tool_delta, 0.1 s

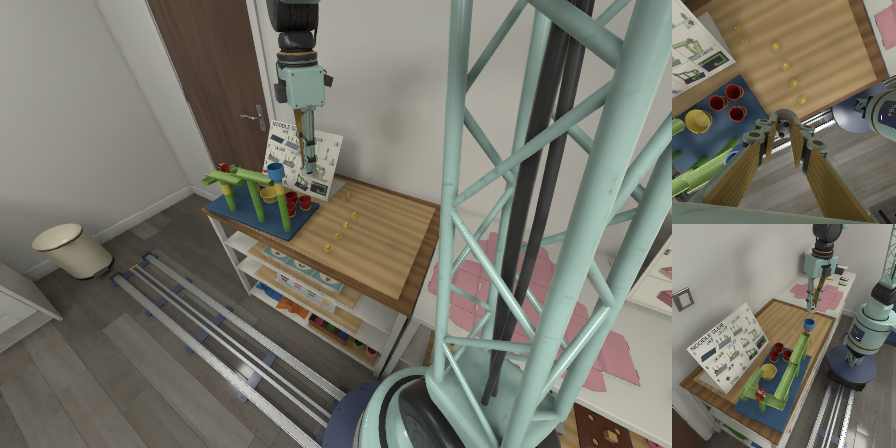R -83 323 619, 1 100 0, 41 -1 -91, 23. Base. Head -20 43. Camera 666, 0 68 73, 100 0 0

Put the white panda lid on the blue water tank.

R476480484501498520497 B500500500
